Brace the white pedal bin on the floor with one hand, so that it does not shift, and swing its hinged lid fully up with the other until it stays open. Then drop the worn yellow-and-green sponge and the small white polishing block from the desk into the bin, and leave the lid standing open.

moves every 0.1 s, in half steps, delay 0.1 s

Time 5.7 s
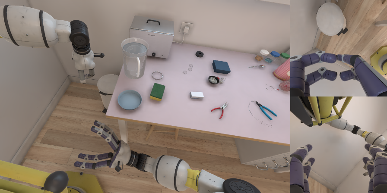C554 R437690301410462521543431558202t529386735i529614735m471614735r471386735e598650245 L414672410482597517531522408000t500500735i529482673m471482673r471518673e323569351

R459582546485514510500 L504540502503514498500
R458586552485516510500 L506544501503514498500
R459584556484518512500e450596558 L506544501504514499500
R461582559484520512500e446596548 L504542502504514499500
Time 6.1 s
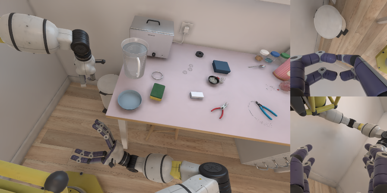C554 R428707312417455533555442560202t529386735i529614735m471614735r471386735e587671261 L415681411484596521521524405000t500500735i529482673m471482673r471518673e321572353

R462580564483522510500e444596535 L507544503504514499500
R465580569483524510500e444594525 L504546502502514499500
R469576571481526508500e444590518 L504544502503516500500
R471572572481528508500e442586512 L504542502504516499500e499510506
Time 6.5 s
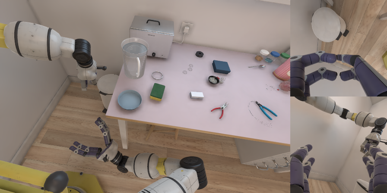C554 R421723328428451549569454556202t529386735i529614735m471614735r471386735e574692269 L416691412486596525510527404000t500500735i529482673m471482673r471518673e321575355

R473568576483528510500e439586507 L507542503504514499500e501510504
R476568581481530511500e435584505 L507544503504514499500e502514506
R479566584480532509500e432580501 L507546503503514500500e501518509
R480560586481532511500e430578498 L507544503503514500500e503516508
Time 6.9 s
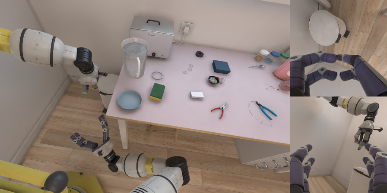C554 R416737346443451566582466545202t529386735i529614735m471614735r471386735e559710272 L417701413488595529500529404000t500500735i529482673m471482673r471518673e323578356

R484556588481534511500e427574498 L508540504503514500500
R488554590479536512500e422570497 L507546503506514501500
R491548587479536512500e422564497 L507544503506514501500
R491540587482534513500e418560499 L508538504506514501500
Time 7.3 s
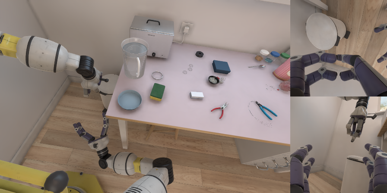C554 R415747365466453581594479527202t529386735i529614735m471614735r471386735e541725273 L419710414489594533489532406000t500500735i529482673m471482673r471518673e325581358

R492540589482534513500e414556500 L508538504504514502500
R495536587482536513500e408550502 L507536503503512500500
R497532578482532513500e415540504 L506526501503510500500
R496528567484528512500e424532503 L506526501501508502500
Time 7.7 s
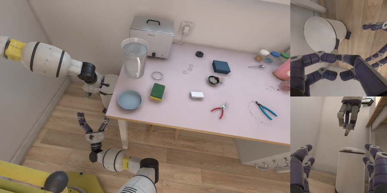C554 R414755384490458590599490506202t529386735i529614735m471614735r471386735e521735275 L421717415491593536481534408000t500500735i529482673m471482673r471518673e327585359

R498520546487520506500 L503518500
L501504502502502499500
R501502504494502502500
hold
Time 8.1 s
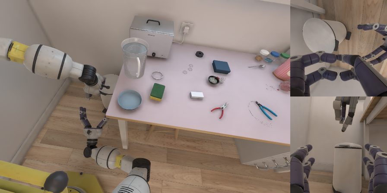C554 R415758390500462593600494497202t529386735i529614735m471614735r471386735e514738274 L421719415492592537478535409000t500500735i529482673m471482673r471518673e327586359

hold
R496512512496504501500 L497512495500502500500
R492526527494512502500 L492524489503506500500
R488542543491518504500 L487538482503510500500
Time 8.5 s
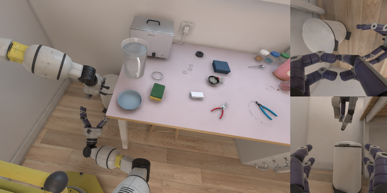C554 R414761393504465593600495494202t529386735i529614735m471614735r471386735e510740275 L420722414492592538477535409000t500500735i529482673m471482673r471518673e327586360

R489550554487522506500e411518509 L486544480504512499500e476524515
R497552571484524509500e404510517 L486552483504512499500e467544523
R506550581483526507500e403504519 L486562488504514499500e475542520
R516544584483524507500e412496521 L489560495504514499500e488530514
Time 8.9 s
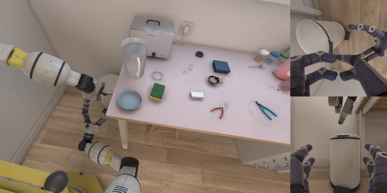C554 R415772408521472593597498477202t529386735i529614735m471614735r471386735e488742278 L418733410496591542468538413000t500500735i529482673m471482673r471518673e322594363

R520538584481522508500e424488524 L492556503504514499500e483544517
R526530577481518508500e440482526 L498550511504514499500e473560521
R527526572483514507500e450480526 L499548516502512499500
R527518562486512505500e460480523 L502536520503510498500
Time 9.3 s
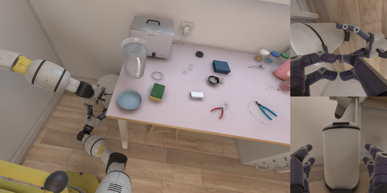C554 R420779425536480591593500464202t529386735i529614735m471614735r471386735e471738284 L417744412500590544460540418000t500500735i529482673m471482673r471518673e319604367

R525514556488510504500e465480523 L504530519503508498500
R520514545489508505500e471484518 L503526518502506499500e493530507
R517510537491506504500e477484516 L504520517502504499500e487536509
R514508530492504503500e485488513 L503514515502504499500e484536509
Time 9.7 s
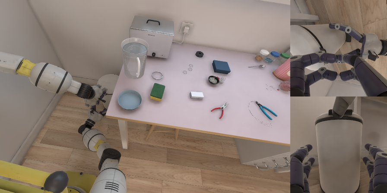C554 R425782435542485589590500457202t529386735i529614735m471614735r471386735e461734288 L418750417502589545456541420000t500500735i529482673m471482673r471518673e318610368

R511506522494504502500e490492510 L504510512e486530508
R504502512e499496506 L500506507502502499500e491518504
R501500504497500502500e504500502
hold
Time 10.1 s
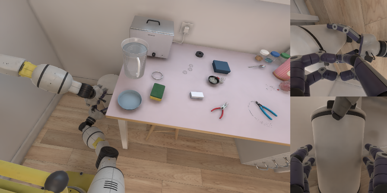C554 R427782438544488589590500456202t529386735i529614735m471614735r471386735e459733290 L418751418503589546455542421000t500500735i529482673m471482673r471518673e316614369

hold
hold
hold
Rt500513500i500488500m500488500r500512500
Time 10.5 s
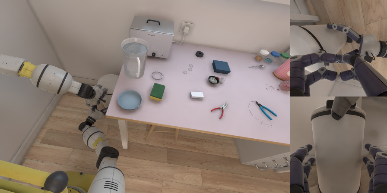C554 R427783438544488589590500456202t529386735i529614735m471614735r471386735e460733290 L418751418503589546455542421000t500500735i529482673m471482673r471518673e316614369

hold
Rt500510500i500489500m500489500r500511500
Rt500505500i500490500m500503500r500498500
Rt500504500i500502500
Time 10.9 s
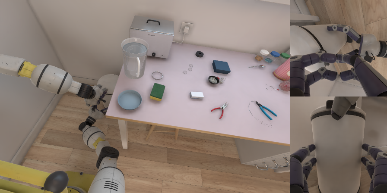C554 R427783438544488589590500456177t529399735i529602735m471606734r471395734e460733290 L418751418503589546455542421000t500500735i529482673m471482673r471518673e316614369

Rt500494500i500499500m500495501r500505501
Rt500496501i500493502m500488502r500510502
Rt500498501i500491502m500488502r500511502
hold
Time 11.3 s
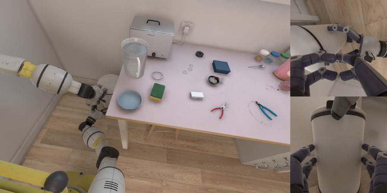C554 R427783438544488589590500456180t529396736i529601735m471605734r471396735e460733289 L418751418503589546455542421000t500500735i529482673m471482673r471518673e316614369

hold
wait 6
L504500509
L509500520
L511502526
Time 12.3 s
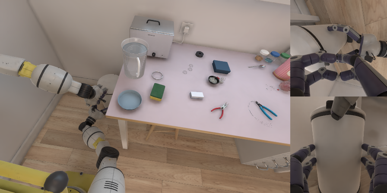C554 R427783438544488589590500456179t529397736i529601735m471605735r471396735e460733289 L419751420503589546455542421000t500500735i529482673m471482673r471518673e317615369

L511500529
L509500526
L508496519
L505484511504500499500
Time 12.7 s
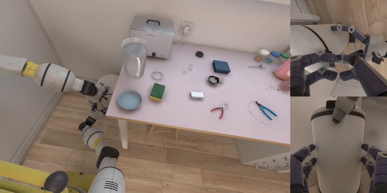C554 R427783438544488589590500456179t529397736i529601735m471605735r471396735e460733289 L421752425503589545455541421000t500500735i529482673m471482673r471518673e318617370

L502470503e499474496
L500450500506500498500e494462495
L501434504506498498500e490456493
L504420512506498498500e491454491
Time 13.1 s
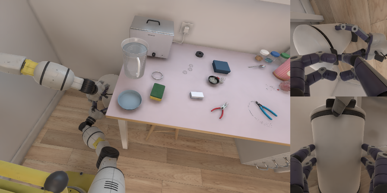C554 R427783438544488589590500456179t529397736i529601735m471605735r471396735e460733290 L422744426504587549455545423000t500501735i529482673m471482673r471518673e317610369

L509406520509498499500t500499499e492448489
L512408528509498499500t500498499e501450487
L515408536509498499500
L520406542509498499500t500497499
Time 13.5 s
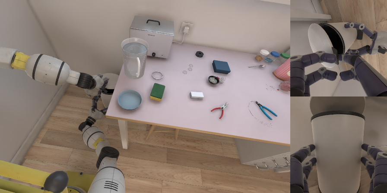C554 R427783438544488589590500456178t529397736i529601735m471604735r471396735e460732289 L424724431505584554457551425000t500502735i529482673m471482673r471518673e316600366

L522410548510498500500e511466487
L524416554512498499500e518468487
L524420559512498499500t500497499e524474488
L526426565510498497500e521486492
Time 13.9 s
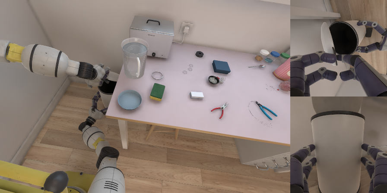C554 R427783438544488589590500456178t529397736i529601735m471604735r471396735e460733289 L428705442505580560458556428000t500500735i529482673m471482673r471518673e319593364

L530434570512498496500t500498499e527492493
L532442576515498497500e531496492
L534448579515500497500e538504495
L533458582513500498500e542516497
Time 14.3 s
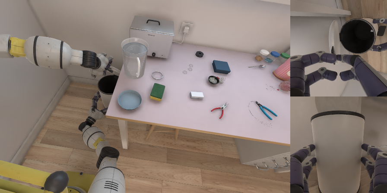C554 R427783438544488589590500456178t529397736i529601735m471604735r471396735e460732289 L435691458505576565460561431000t500499734i529482673m471482673r471518673e327593362

L535466583515498497500e545524498
L533476577515498497500e548528498
L530482570515500497500e543522494
L526490560512500496500t500501500
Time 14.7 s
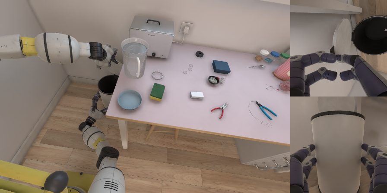C554 R427783438544488589590500456178t529397736i529601735m471604735r471396735e460733289 L442684475504572569462565435000t500499734i529482673m471482673r471518673e338600362

L521494551510500497500
L517496537510502497500
L512498528
L506500515509500499500
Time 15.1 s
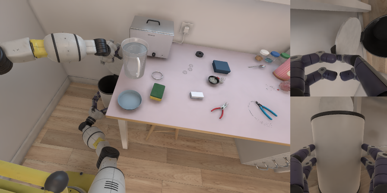C554 R427783438544488589590500456178t529397736i529601735m471604735r471396735e460733290 L446682485505569572462568437000t500500734i529482673m471482673r471518673e344605361

Lt500500501
hold
hold
hold
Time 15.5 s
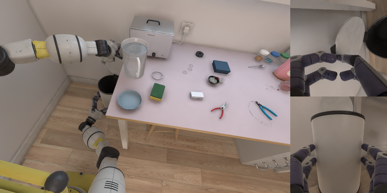C554 R427783438544488589590500456178t529397736i529601735m471604735r471396735e461733289 L446682486505567574463570439000t500500735i529482673m471482673r471518673e344605361

hold
hold
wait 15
Rm500492502r500508502 L498498494
Rt500497500i500500502m500497502r500503502 L496494488498500501500
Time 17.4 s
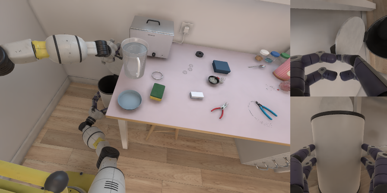C554 R427783438544488589590500456178t529397736i529601735m471604735r471396735e460733289 L446682486505567574463570439000t500500735i529482673m471482673r471518673e344605361

Rt500492500i500509501m500505501r500495501 L494490485
R500500500t500490499i500513500m500509500r500490500 L494490482
R497502492t500493499i500511498m500509499r500490499 L493490480498498501500e489478495
R489502481m500505499r500495499 L492488479496498501500e495476496
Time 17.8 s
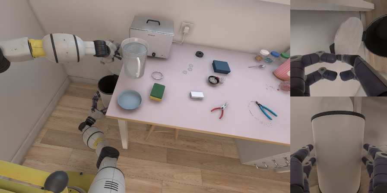C554 R426783437544488589590500456200t529387735i529613735m471613735r471386735e461733289 L445680482505567574463570439000t500500735i529482673m471482673r471518673e341601361

R481504467 L492484481497498502500e495480493
R479504456 L492480481497498502500
R473508445 L496484483497498502500
R469510439502502499500e497522475 L495490486
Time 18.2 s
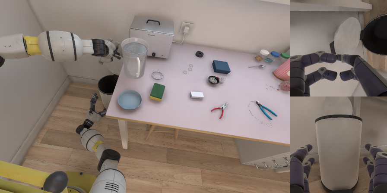C554 R422784428544489589590500456202t529386735i529615734m471615734r471386735e463737284 L443676478503568573462569438000t500500735i529482673m471482673r471518673e339597360

R465510434e491520474 L497490490497498502500
R466506436503504500500e489518474 L497488492
R472506444e485516476 L501492494
R478504459e484510482 L499500498
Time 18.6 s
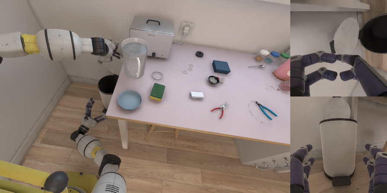C554 R414785415545490589589501455202t529386735i529615734m471615734r471386735e463742279 L443674476502569572462568437000t500500735i529482673m471482673r471518673e339595360

R489502478
hold
hold
hold
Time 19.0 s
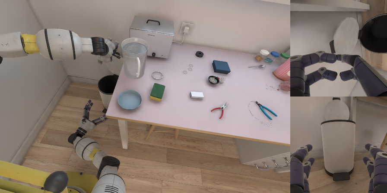C554 R413786412545489589589501455202t529386735i529615734m471615734r471386735e462742277 L443675476502569572462567437000t500500735i529482673m471482673r471518673e339595360

Lt500501500i500500501m500500501r500500501
Lt504517506i500495518m500495518r500505518
Lt511551511i500469548m500469548r500531548
Lt518586506i500428558m500428558r500572558
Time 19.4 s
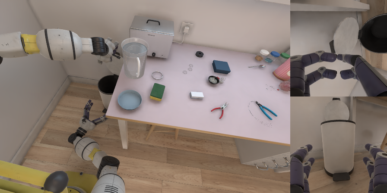C554 R413786412545489588589501455202t529386735i529615734m471615734r471386735e462742277 L443674476502569572462567437021t505521742i529474697m471474697r471526696e339595360

Lt522584497i500411538m500411538r500589539
Lt517562489
Lt510530492
Lt504514494i500491498m500491498r500508498
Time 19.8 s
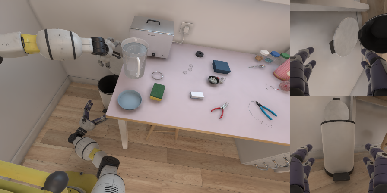C554 R413786412545489588589501455202t529386735i529615734m471615734r471386735e462742277 L443674476502569572462567437200t528612737i529387735m471387735r471614735e339595360

hold
Li500498500m500498500
hold
L500498500
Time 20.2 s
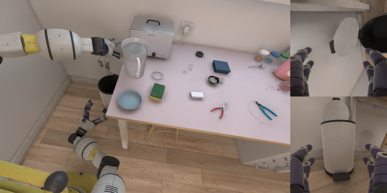C554 R413786412545489588589501455202t529386735i529615734m471615734r471386735e462742277 L443674476502569572462568437202t529617734i529383734m471383734r471617734e339595360

R500490503e500492503 L500490500e490516510
R500476503502500499500e498476501 L500474497e482532516
R501460504e494460499 L498458501e480530514
R501452502e495452496 L500448503e487524509
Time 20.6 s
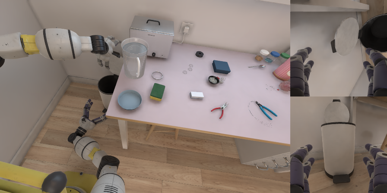C554 R413780412545487588589501455202t529386735i529615734m471615734r471386735e461738277 L443669476502569572462567436202t529617734i529383735m471383735r471617734e336599362

R500444500e501452494 L498446501e492520506
R499450498e500454493 L500454500e496514501
R500458500e494454495 L501460502e499504498
R500460500e490452497 L501464502e502498496
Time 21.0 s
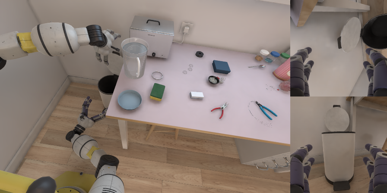C554 R413769413545488588589501455202t529386735i529615734m471615734r471386735e461727276 L443657476502570571462567436202t529617734i529383735m471383735r471617734e336601362

R500460500e492452496 L500462503e501496494
R500458500e492452496 L501460502e503494493
R500462500e492454496 L500464500e504492492
R499464498e494456495 L500468500e503492493
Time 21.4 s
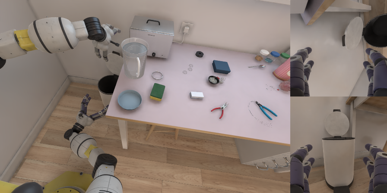C554 R413760413545488588589501455202t529386735i529615734m471615734r471386735e459717276 L443649476502570572462567436202t529617734i529383735m471383735r471617734e337599360

R499462498e497456495 L500464500e505494494
R502462499e495454496 L501464502e507494493
R502462499e492454496 L500466500e509494491
R500464500e493454493 L498468501e509500491
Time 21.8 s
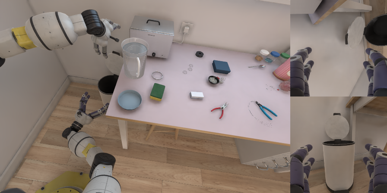C554 R413752412545488588589501455202t529386735i529615734m471615734r471386735e458707275 L443641476502570572462567436202t529617734i529383735m471383735r471617734e339598359

R499466498e491454494 L500468500e510506490
R499478498498500501500e485456496 L501480502e512510489
R499492498e489474495 Le513524491
hold
